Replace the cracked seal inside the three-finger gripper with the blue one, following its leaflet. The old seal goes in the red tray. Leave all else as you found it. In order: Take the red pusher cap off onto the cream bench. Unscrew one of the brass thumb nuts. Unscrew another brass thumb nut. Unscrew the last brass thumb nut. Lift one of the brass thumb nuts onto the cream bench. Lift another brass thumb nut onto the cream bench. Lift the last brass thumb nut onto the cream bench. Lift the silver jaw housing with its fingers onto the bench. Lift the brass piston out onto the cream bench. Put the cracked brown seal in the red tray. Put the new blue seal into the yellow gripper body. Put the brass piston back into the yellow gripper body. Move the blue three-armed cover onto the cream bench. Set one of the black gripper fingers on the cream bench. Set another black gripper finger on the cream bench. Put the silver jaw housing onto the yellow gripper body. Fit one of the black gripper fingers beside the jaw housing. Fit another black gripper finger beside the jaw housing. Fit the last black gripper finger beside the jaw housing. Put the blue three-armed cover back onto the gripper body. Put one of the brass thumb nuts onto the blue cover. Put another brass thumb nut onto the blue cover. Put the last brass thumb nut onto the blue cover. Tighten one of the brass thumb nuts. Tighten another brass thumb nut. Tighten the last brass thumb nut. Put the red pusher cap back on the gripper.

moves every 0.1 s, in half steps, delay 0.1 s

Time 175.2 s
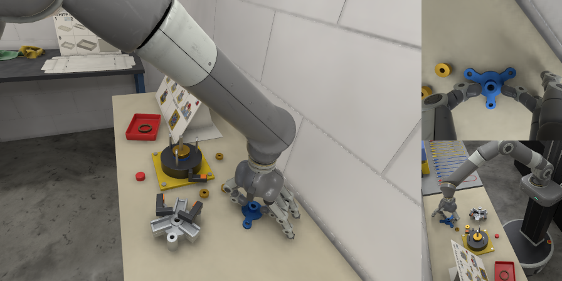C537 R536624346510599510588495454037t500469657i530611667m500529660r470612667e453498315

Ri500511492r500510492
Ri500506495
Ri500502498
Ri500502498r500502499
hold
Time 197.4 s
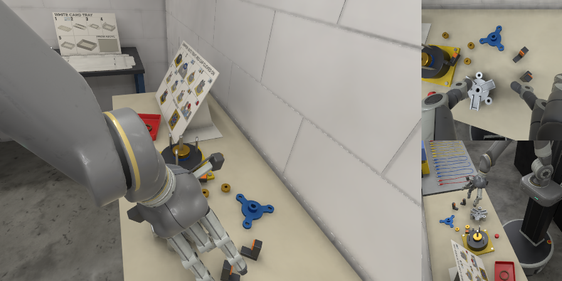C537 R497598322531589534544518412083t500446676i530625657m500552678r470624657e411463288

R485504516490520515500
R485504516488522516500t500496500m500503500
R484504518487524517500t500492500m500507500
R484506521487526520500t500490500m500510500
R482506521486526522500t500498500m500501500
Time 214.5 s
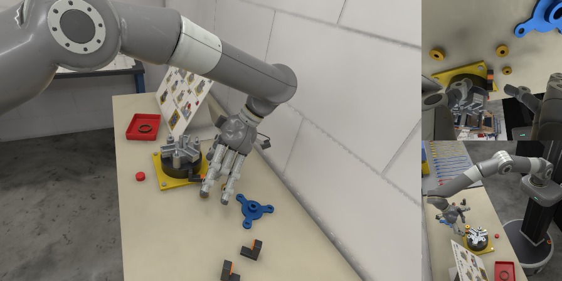C537 R506613370454589494501494400060t500448676i530620661m500531661r470625657e454518334

Rt500512485m500496500
R500498500t500512487m500497500
Rt500510492
Rt500507497
Rt500505500
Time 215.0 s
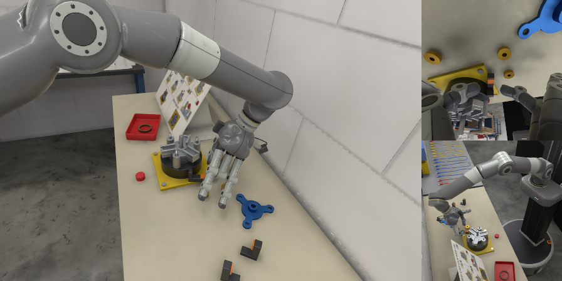C537 R506614370455589494500494400035t500468657i530620661m500526660r470625657e454518335

Rt500496504i500503497m500494498r500499501
Rt500502501i500505496m500499500r500499500
R493510500m500501500
R482524498r500501499
R479532496r500503497
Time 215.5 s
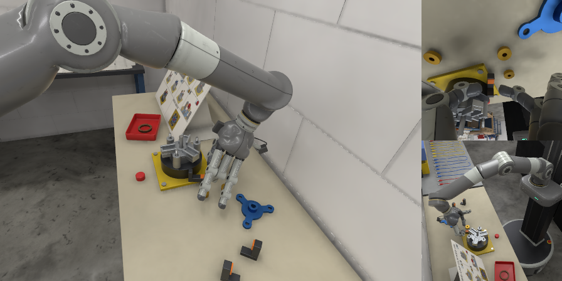C537 R505616370455589494501494400031t500470659i530622659m500524660r470620661e453517335

R482534495r500503497
R489530498r500505496
R496524500500498500500r500503497
R497512501
Rr500505496
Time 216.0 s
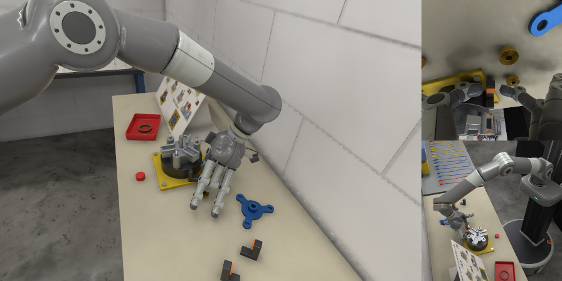C537 R501624370454589494501494400031t500472658i530623658m500525660r470621661e453518336

Rr500503497
Rt500502500m500499500r500505496
Rt500505500m500495500
hold
Rt500504500m500495500
Rt500503500m500495500
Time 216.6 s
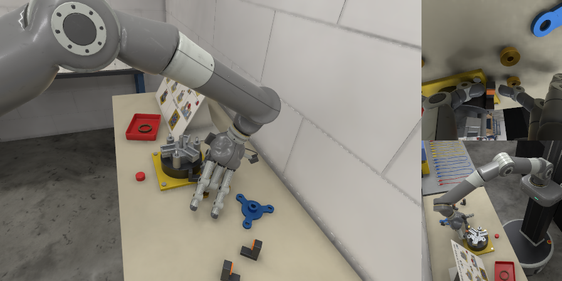C537 R501624370455589494501494400023t500476658i530623658m500521660r470623659e453518336

Rt500503500m500495500
Rt500503499m500495500
Rt500504499m500495500
Rt500501498i500501499m500497498
Rt500505497i500498502m500491495r500498501
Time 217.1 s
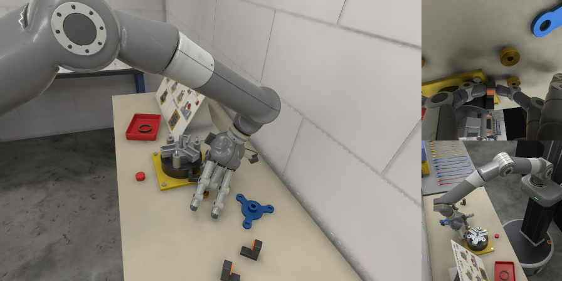C537 R501624370455589494501494400015t500478658i530623658m500516660r470623659e453518336

Rt500509495i500494505m500485491r500494505
R500500500i500491507r500492507
Rt500511495i500491507m500484492r500493505
Ri500492506r500495504
Ri500492505r500495503
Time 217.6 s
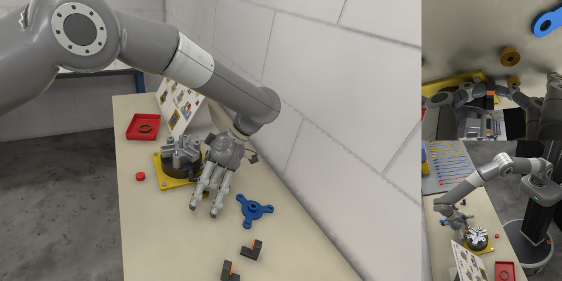C537 R501624370455589494501494400012t500479657i530613666m500515659r470612667e453518336

Ri500494504r500494504
Ri500495503m500484491
Ri500494504r500495503
R501494498
R502486497
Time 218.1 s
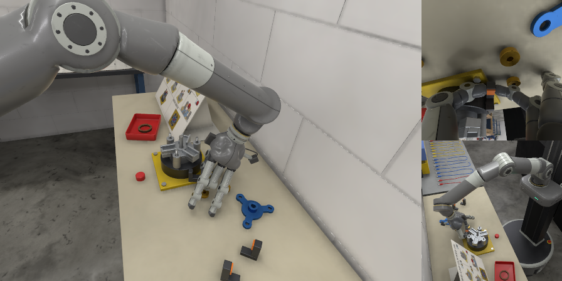C537 R501624370455589494501494400012t500480657i530607671m500515659r470605672e453518336

R505472496504498498500i500499501r500498501
R510458495507494493500
R514448492510490488500i500502498r500498501
R517444492512486484500i500503498r500498501e479438473
R514446492517482480500e471428467
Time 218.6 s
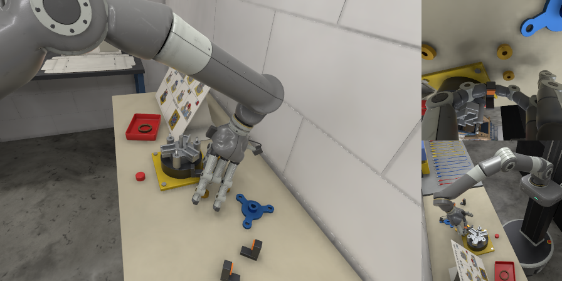C537 R504614368462592497507500400012t500480657i530603673m500515659r470602674e449506332

R506452494521480475500
R497458498523478472500r500498501
R493462503523476472500
R494464501525474471500
R493464500525474471500
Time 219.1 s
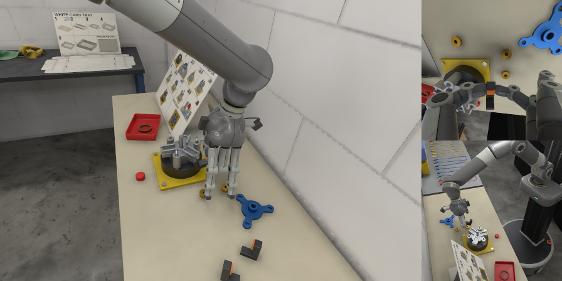C537 R505602368485598512531516406012t500480657i530605672m500515659r470600675e436485321

R493464500524476470500
R494466501524476470500
R494468501525474471500
R493468500525476471500
R488472511525476471500
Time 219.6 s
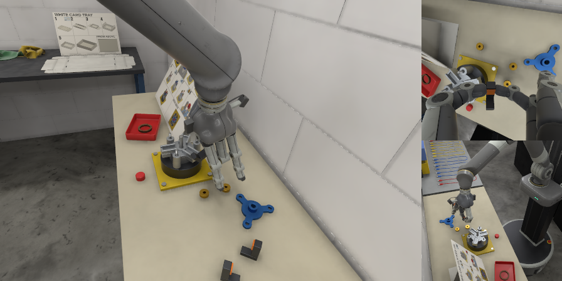C537 R504593369507594534559524423012t500480657i530605672m500515659r470599675e425472306

R483478527524476473500
R479484537522478476500
R477488540521480478500
R479488541521482478500
R480490539521482478500
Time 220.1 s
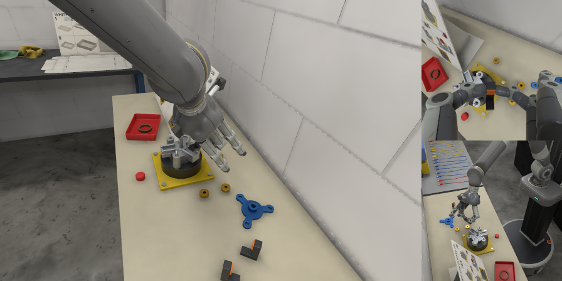C537 R499588378520581556579521442012t500480657i530605672m500515659r470599675e423469296

R481492538520482480500
R483492534519482481500
R483490534518484483500e538516455
R484490533517484485500e536518461
R485490531517484485500e522514488
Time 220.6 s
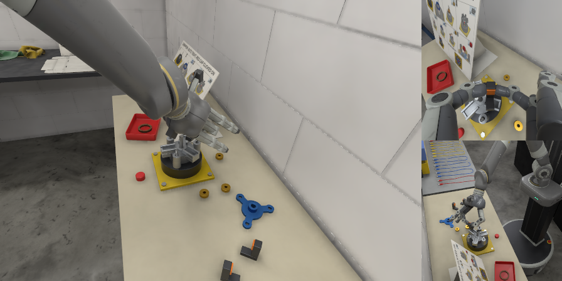C537 R494585388523566571591512459012t500480657i530605672m500515659r470599675e431472285

R483492534518484483500e511508512
R476500537519484481500e513510525
R473510535517484480500
R479524525512488484500
R484534514508494491500
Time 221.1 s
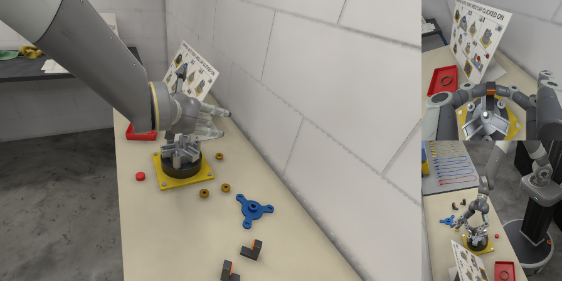C537 R488586398521550584597501475012t500480657i530605672m500515659r470599675e437475290

R491532506505496496500
R496526502
R500512500
hold
hold
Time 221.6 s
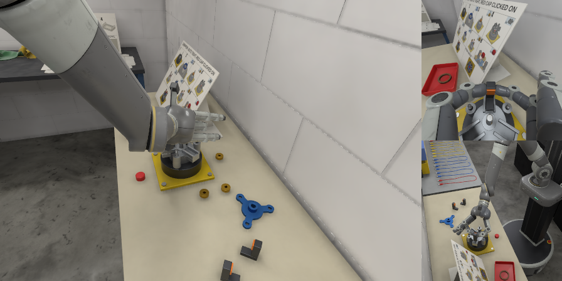C537 R486592399520547586597499478012t500480657i530605672m500515659r470599675e441479292

R498500499
hold
hold
R500502500
R498504499
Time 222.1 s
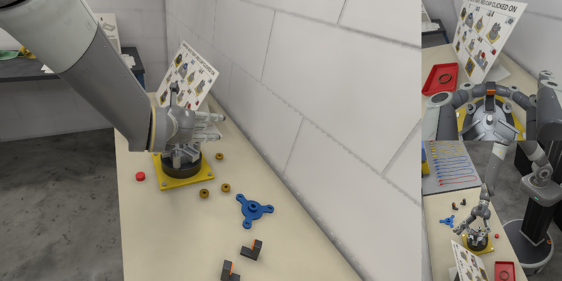C537 R486593399520547586597499478012t500480657i530605672m500515659r470599675e441479292

R498506499
R498508499
R500508500
R500508500
R500508500
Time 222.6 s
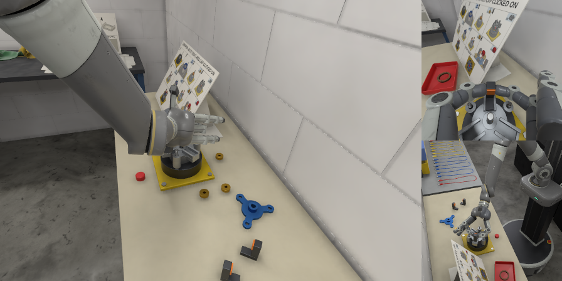C537 R486595399520547586597499478012t500480657i530605672m500515659r470599675e443480293

R500508500
R500508500
R500508500
R500506500
R498504499
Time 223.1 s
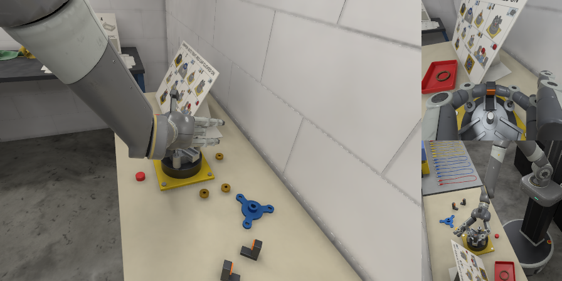C537 R486597399520547586597499478012t500480657i530605672m500515659r470599675e444482294

R498502499
hold
hold
R500500500
R500502500t500507497m500487493r500499500
Rt500502499i500501500m500495498
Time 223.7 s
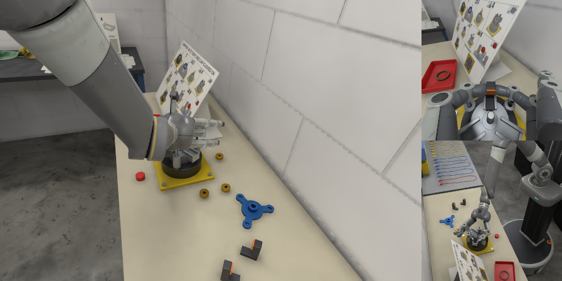C537 R486598399520547586597499478012t500480657i530605672m500515659r470599675e445482294

Rt500499500m500501500r500501500
Rt500498500m500502500r500501500
Rt500497500i500500501m500503500
Rt500496500m500504500
Rt500492500i500509494m500509500r500512493
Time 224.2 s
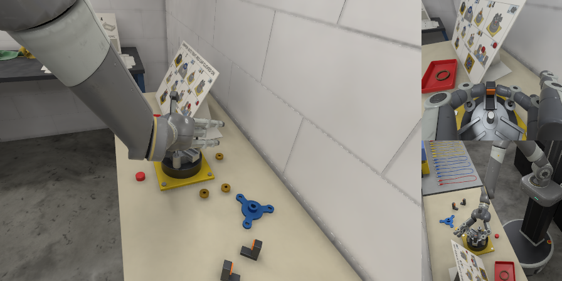C537 R486598399520547586597499478019t500476658i530606672m500518660r470600675e445482294

Rt500495500i500513491m500507500r500518488
Rt500498500i500510493r500517488
Ri500506496r500513489
Ri500505496r500509493
Ri500505495r500506495
